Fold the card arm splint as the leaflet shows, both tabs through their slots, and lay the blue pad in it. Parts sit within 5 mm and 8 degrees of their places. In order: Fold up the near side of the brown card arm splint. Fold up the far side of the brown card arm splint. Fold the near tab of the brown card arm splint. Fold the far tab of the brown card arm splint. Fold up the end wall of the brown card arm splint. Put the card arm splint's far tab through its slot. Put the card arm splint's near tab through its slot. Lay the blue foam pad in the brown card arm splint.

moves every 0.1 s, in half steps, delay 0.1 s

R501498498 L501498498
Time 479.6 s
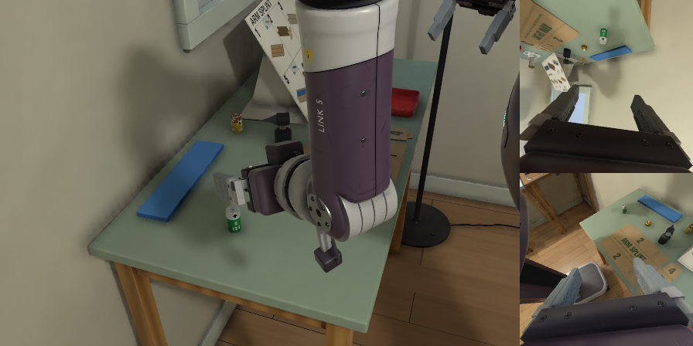C536 R587590469445568452434499575094e621484477 L494596382460544580409492459094e521502335

hold
Re501500498 Le483500498
Re502500496 Le475500496
Re502500496 Le477502497
R498504499504494500500 L484504491499488497500
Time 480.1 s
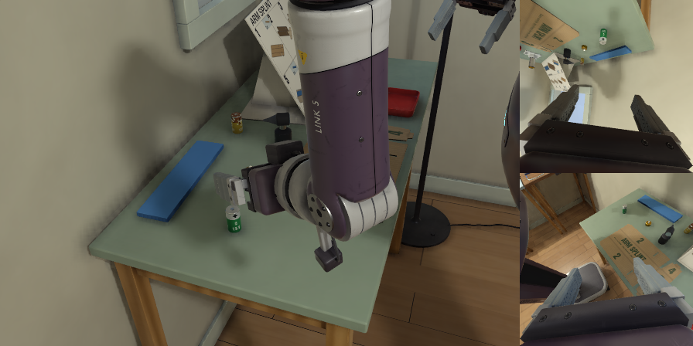C536 R587590469445568452434499575094e621484477 L494596382460544580409493459094e518502334

R494514499513480498500 L447514476496462486500
R488520501518472496500 L422520463493442478500
R485522503520468497500 L421520453494434477500
R484522505519468499500 L433518448499432477500
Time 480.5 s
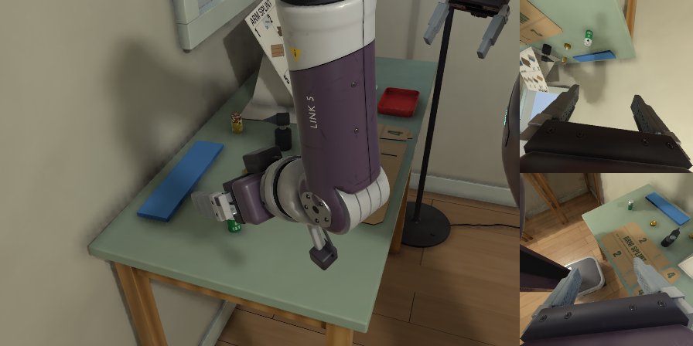C536 R585593469452573451425494566094e617485476 L483599377446551567422499438094e516501337

R482520504521468500500 L445516446502430479500
R482518504521468500500 L456512447504430480500
R479518505521468500500 L469510447509430480500
R478518504520468501500 L485512456511432479500
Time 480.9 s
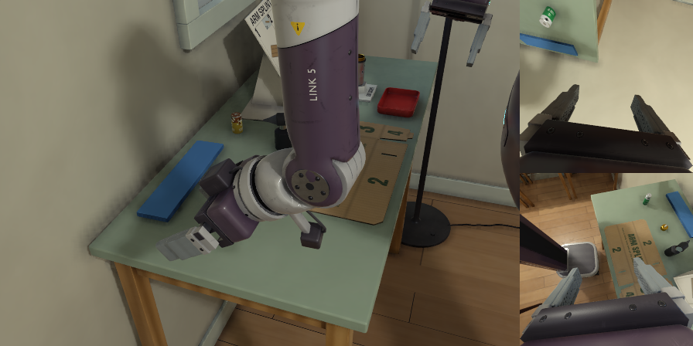C536 R580599470467582453409486540094e607486475 L469604364428562531470512405094e517499346

R475518505520468501500 L502518471515438476500
R472518505521466502500 L530530498519448465500
R464518503523462503500 L567546532524458447500
R460516503525460504500 L590550548522466439500
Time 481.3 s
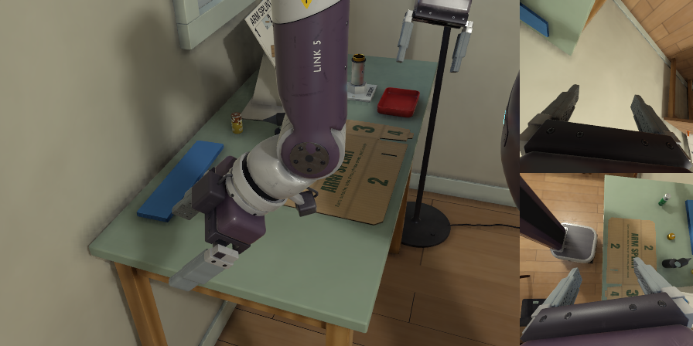C536 R575603471477588458403482516094e600487473 L471609360433574511512524404094e518497352

R458514502524460506500 L598542546515468438500
R454512500523460508500 L605530536508466439500
R449512498523458508500 L616518529501462439500
R451510494521462507500 L610506523496464444500
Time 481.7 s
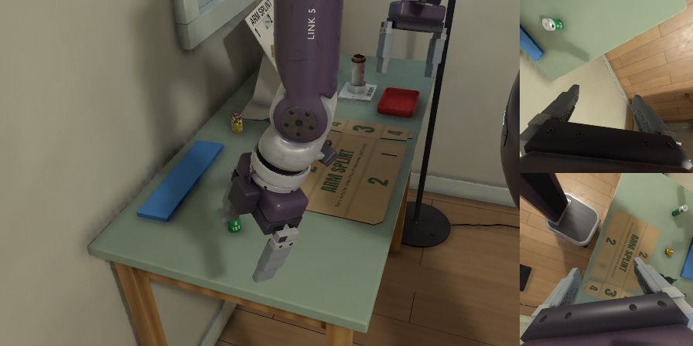C536 R565606472485594468404478481094e591489469 L492618370471595507548521415094e521495361

R461506493517472507500 L584496513491472457500
R470502493512478507500 L564492503488478468500
R473502495512480507500 L558490502487480473500
R466504491515476506500 L565486519493480471500
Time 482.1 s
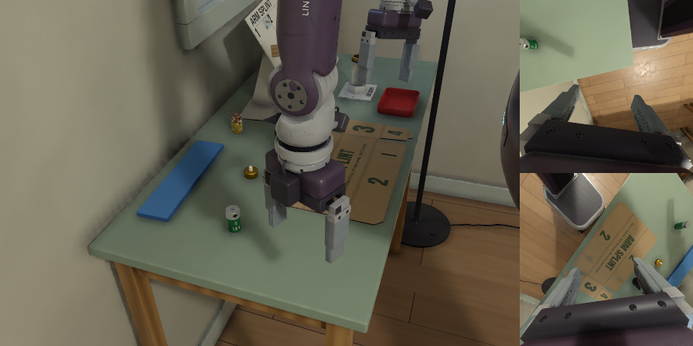C536 R555608471488597478413479455094e584490464 L511619373503600498570497429094e523493368

R451504485517466507500 L570480547500478470500
R444502481518464509500 L553478583517480477500
R445502480517466511500 L525478618537486490500
R445500475517464511500 L499474640548488503500
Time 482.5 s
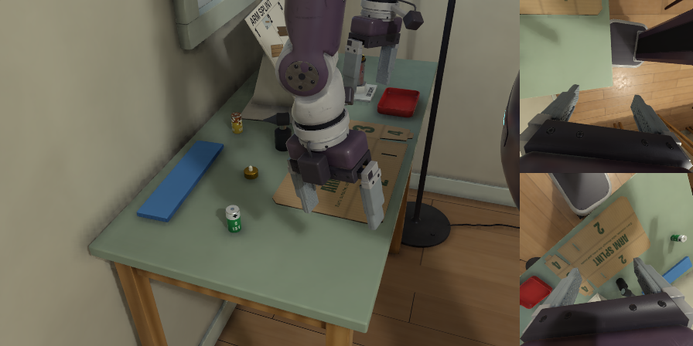C536 R544610468487598487427481434094e579491458 L524615383522598501579483441094e527492373

R442498469518462512500 L479468648553486515500
R455498474515472510500 L477472610543490514500
R482498488 L489484546521496507500
L497492510
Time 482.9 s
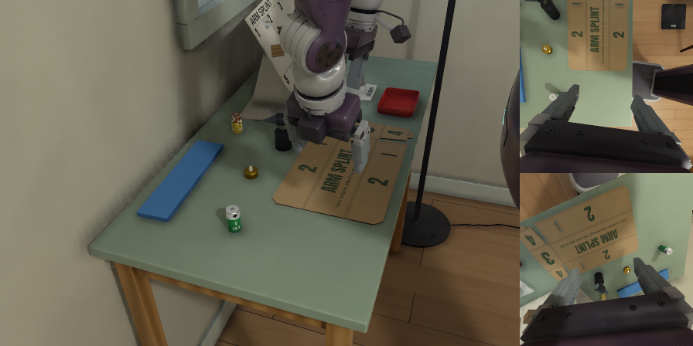C536 R533610463482598495448486415094e573492451 L522610411514593533584506446094e534491377

R501496498
hold
hold
hold
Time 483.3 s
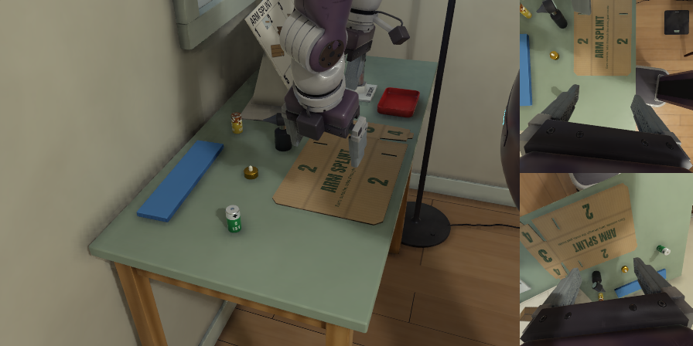C536 R532610462481598496449486415094e573492450 L522610413513592536584509447094e535491376

hold
R503498499 L504498497
R504498500
hold
hold
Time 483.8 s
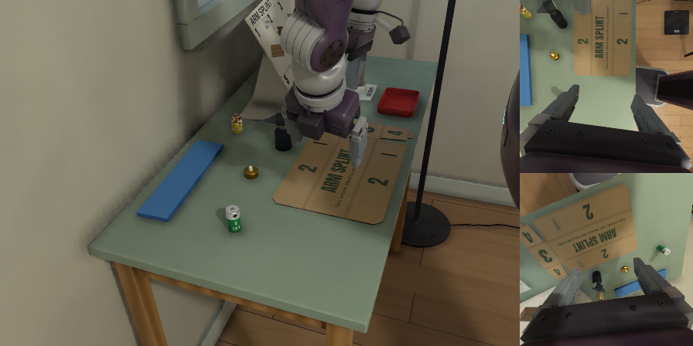C536 R532610462481598496449486415094e574492451 L522609413513592536584509447094e535491376

R501498498
B500496502
B499486506
B497473511
B496460516
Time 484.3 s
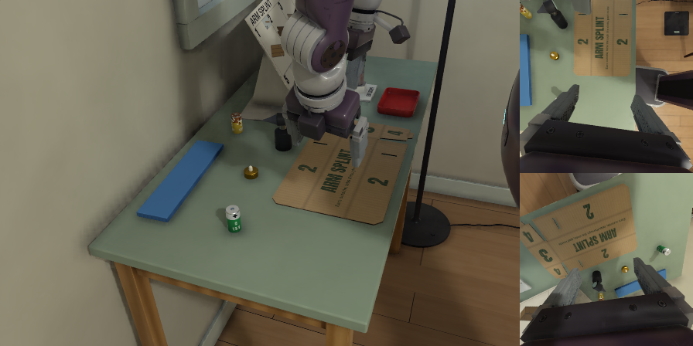C536 R532609463481598496449487415094e574492452 L522610413513592537585509448094e536491378

B495450521
B495444524
B495441525
B495441525
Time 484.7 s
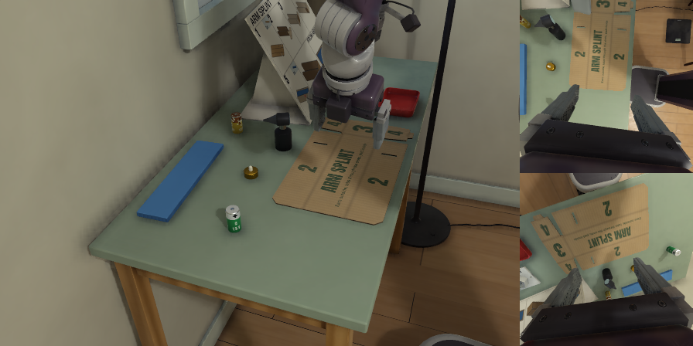C536 R540609476481598494455486412094e582492467 L534609426510592537588509453094e549491390

B496445523
B496452520
B496462516
B497474511
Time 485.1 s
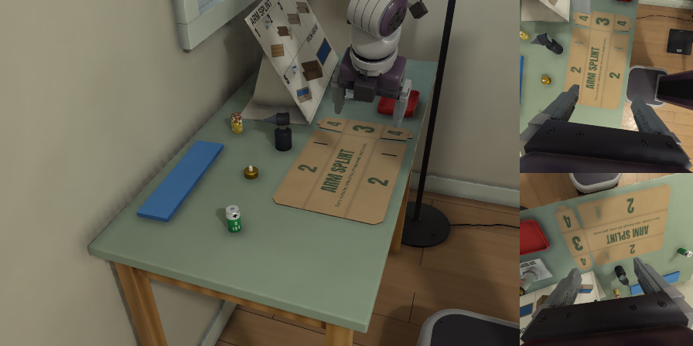C536 R547610491482598493461486409094e589492485 L544609441508592537591509459094e561491406

B499487506
hold
hold
hold
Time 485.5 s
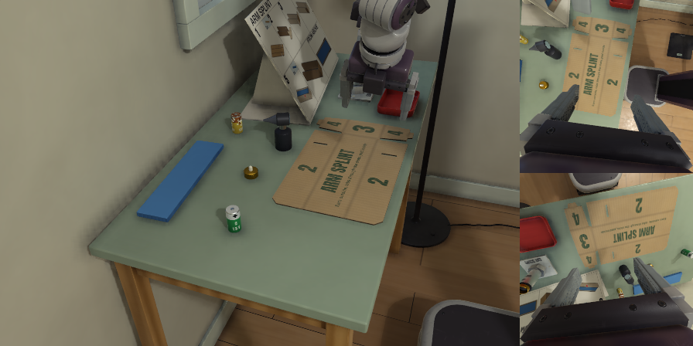C536 R549610495482598492463486408094e591492490 L547609444507592538592509461094e565491410

hold
hold
hold
hold
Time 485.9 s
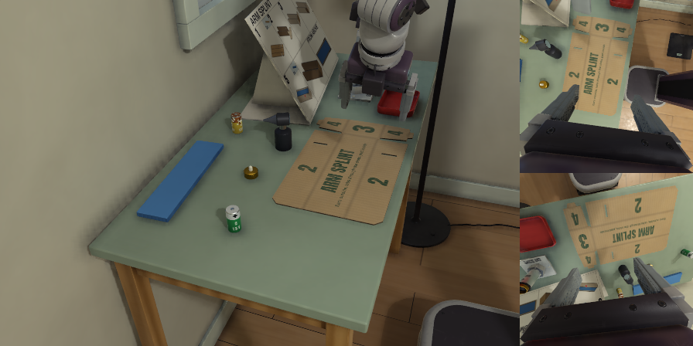C536 R549609495482598492463486408094e591492490 L547609444507592538592509461094e565491410

hold
R501500498 L501500498
R503510499e500512500 L503510499e500512500
R503524499e500528500 L503524499e500528500
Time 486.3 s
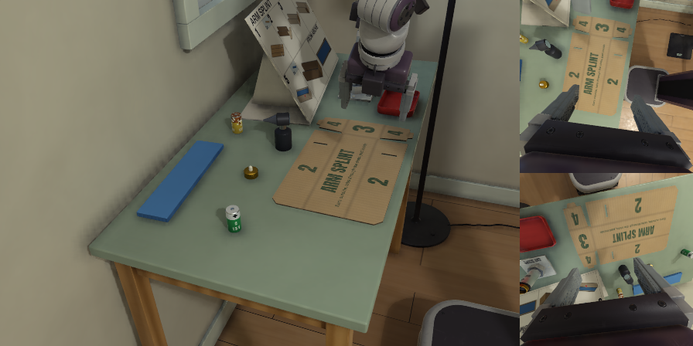C536 R549610495482598493463486408094e591492490 L546610444507592538592509461094e565491410

R503538499e499540502 L503538499e499540502
R502548501e495548502 L503548499e495548502
R500550500e495550502 L502550501e496550503
R501546498e497548501 L500546500e497548501
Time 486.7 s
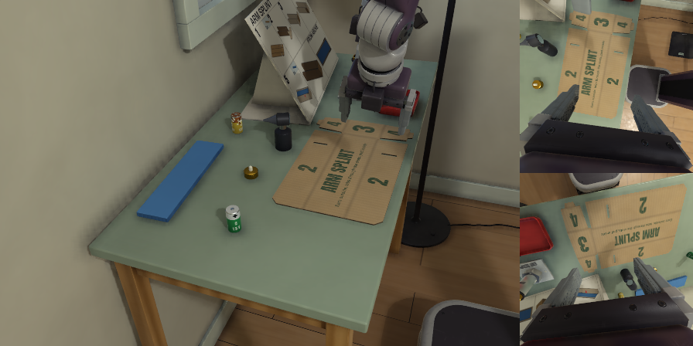C536 R549618495482598493463486408094e591500490 L547618444507592538592509461094e564500411

R504542497e500544500 L501542498e500544500
R503540499e500544500 L504540497e500544500
R503538499e502542501 L503538499e500542500
R503530499e504536500 L502530501e504534497
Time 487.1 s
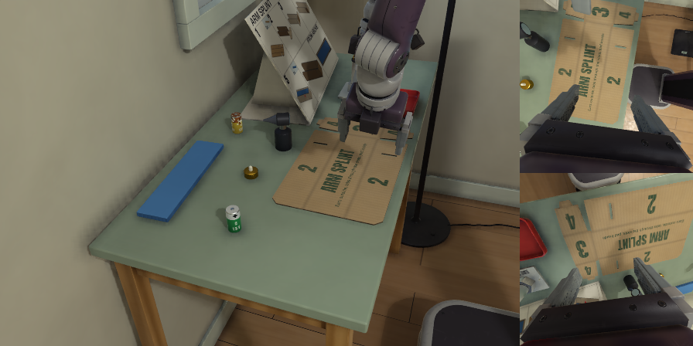C536 R549630495482598493463486408094e591512490 L547630444507592538592509461094e564512411

R503516499e504522500 L503516499e504520497
hold
hold
hold
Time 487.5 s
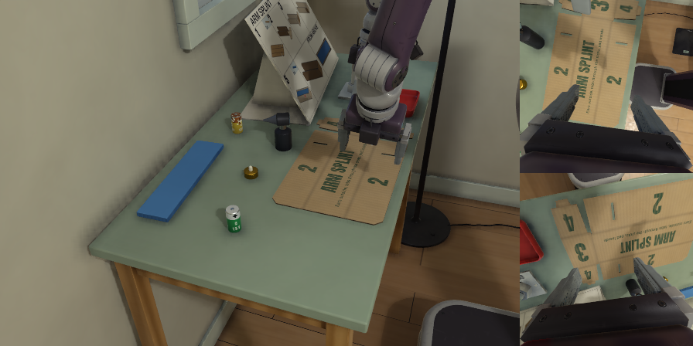C536 R549633495482598492463486408094e592515490 L547633444507592538592509461094e565515410

L500500500
hold
R496514495504500497500 L508516507499500497500
R488540489508502493500 L516542520497500496500
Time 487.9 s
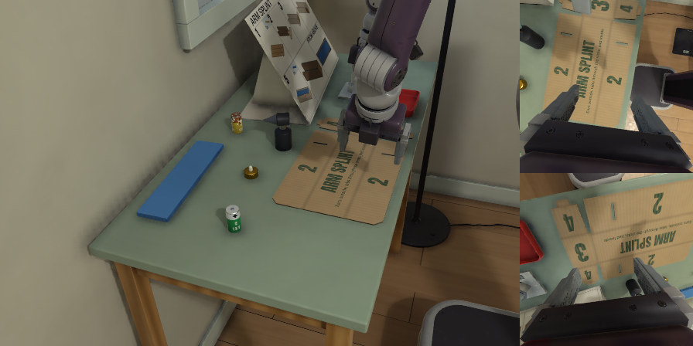C536 R549633495482598493463486408094e591515490 L547633444507592538592509461094e565515410

R481556485509502491500 L522554530498500495500
R476556480511502492500 L524554536498500495500
R479554480512502491500 L525556534497500494500
R485556485512500491500 L522560526497500494500
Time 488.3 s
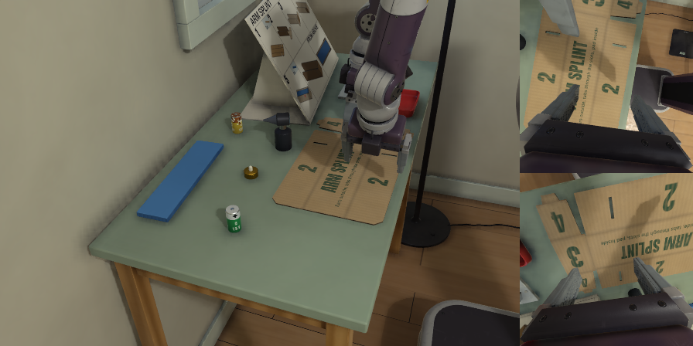C536 R545644492488599499462495408094e582524486 L551644450511593536592504461094e562524418

R491548491509500496500 L515552515
R497534496 L506534506501500498500
R501520498 L504520502
R503516499 L502514501
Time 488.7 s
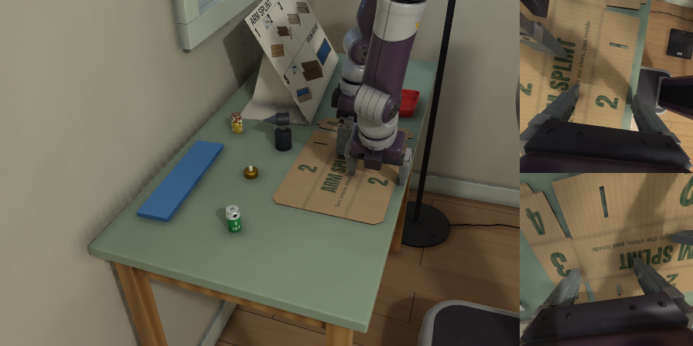C536 R542655489493600505461502408094e575534483 L554655454515593534592500461094e560534423

R503514499 L503516499
hold
R502512501502500496500
hold
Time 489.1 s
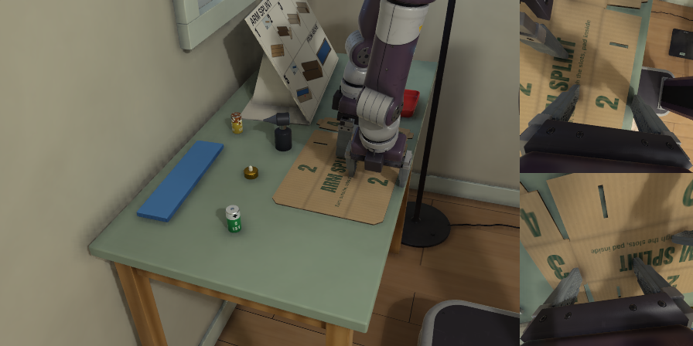C536 R542656489491600504461500408093e575535483 L554655454513593535592502461094e560535423

hold
R502516501 L501504503502500508500
R502520501 L499496506507500517500
L490498510505500512500
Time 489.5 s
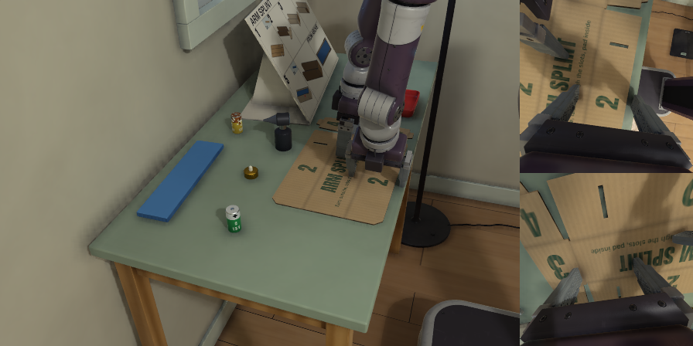C536 R542656489492600504461500408093e575535483 L554655454510593536592505461094e561534423

L480502512503500504500
L471504516
L473504513
L478502511
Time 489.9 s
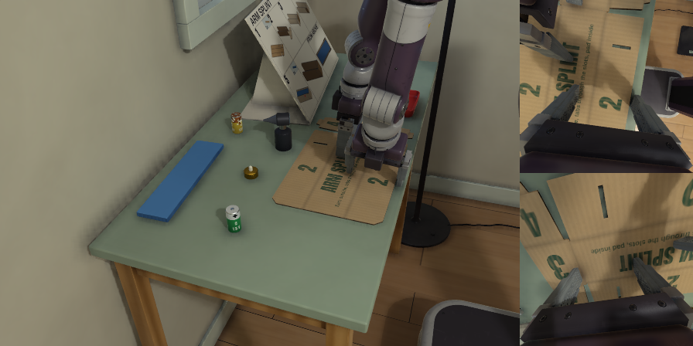C536 R542656489492600504461500408093e575535483 L552654455507593537591509460094e562534422

L475498512
L475492512504498509500
L479484514505498512500
L482476513507498513500
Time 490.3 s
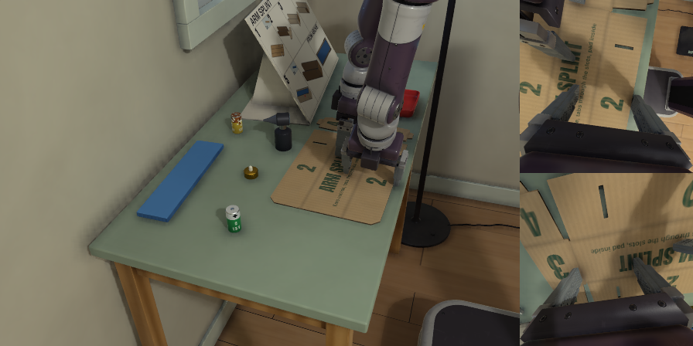C536 R542656489491600504460500408093e575535483 L551654455508593537592508461094e561534423

L481470515508498511500
L478466515
L478466515
L504490505502498496500
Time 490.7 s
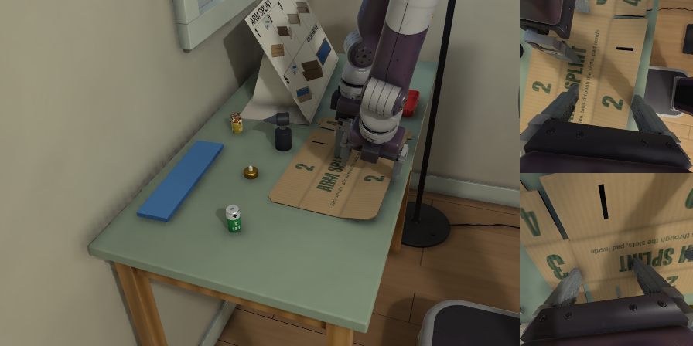C536 R541656489491600504459500409093e575535483 L549650456504592538591513460094e564530421

L540522481497500489500
L532534483
L507534495
L486520506
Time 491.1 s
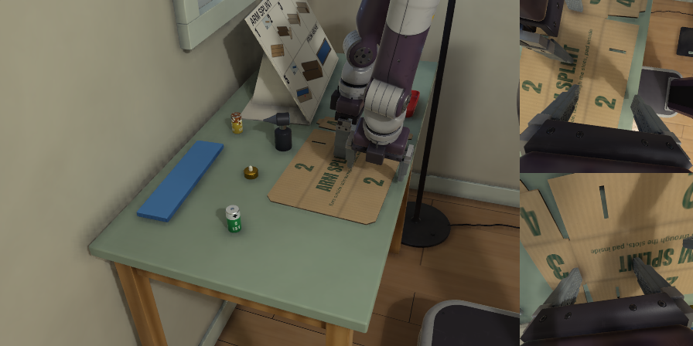C536 R541656489492600504460500409093e575535483 L553652455507592538592509461094e564532421

L474504511501498503500
L476500510
L486496506
L491486504
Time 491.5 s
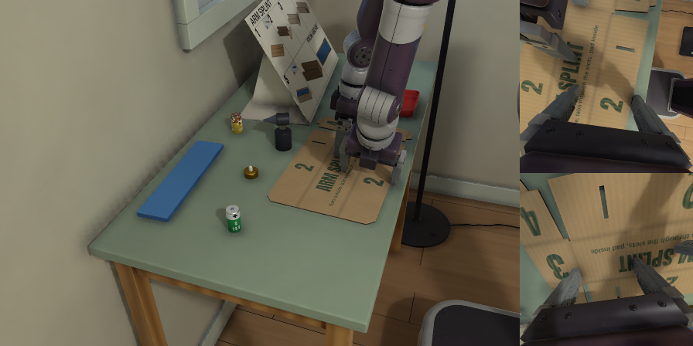C536 R541656489491600504460500409093e575535483 L550654456507592538592509461094e562535422

L490476506
L487468507
L486464506
L480466507
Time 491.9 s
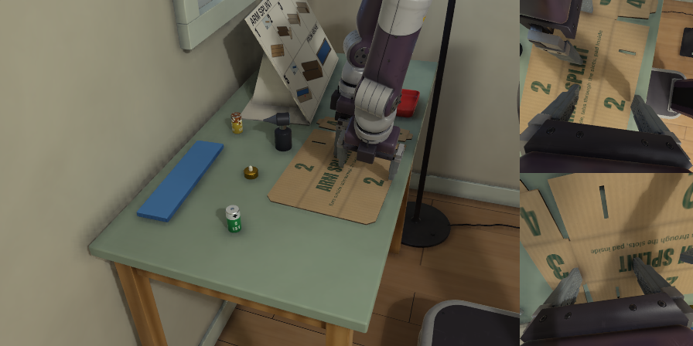C536 R541656489491600504460500409093e575535483 L548650457506592538592510462094e562531422

L476468510
L474474511
L471478512
L468484512498502495500
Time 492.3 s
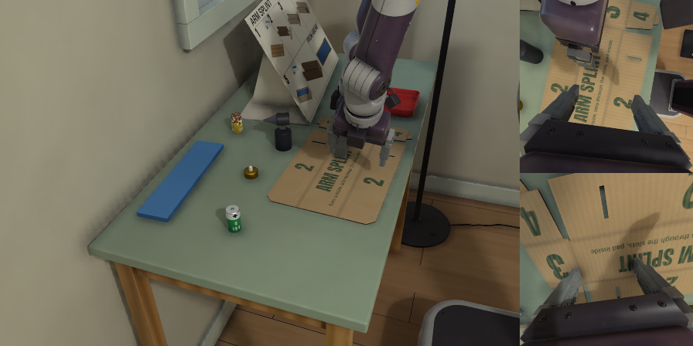C536 R541656489491600504460500409093e575535483 L543643459505592538592511462094e561526421

L466488513498502492500
L467496512497500494500
L471500512
L476502510
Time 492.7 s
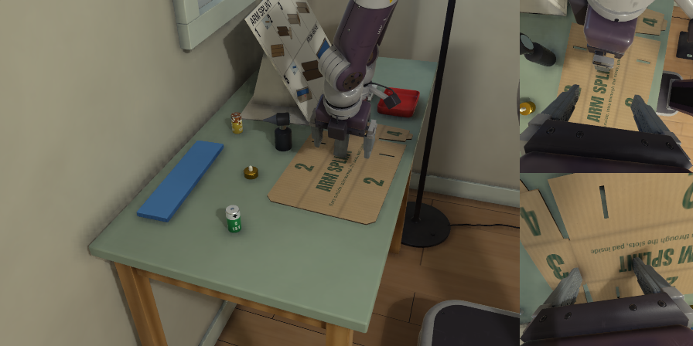C536 R541656489492600504460500409093e575535483 L535641462510593537592506461094e557526422

L482500508
L496488503
L509476496500500500500
L509468496499500497500
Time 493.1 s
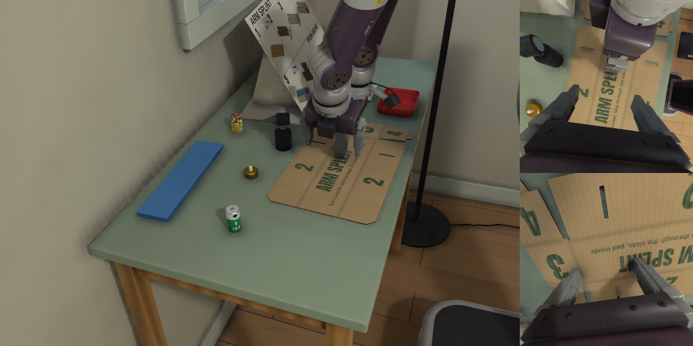C536 R541656489492600504460500409093e575535483 L532640463510593536592506461094e556527422

L497468501497500496500
L468486512497500496500
L446512523
L444538524499500497500
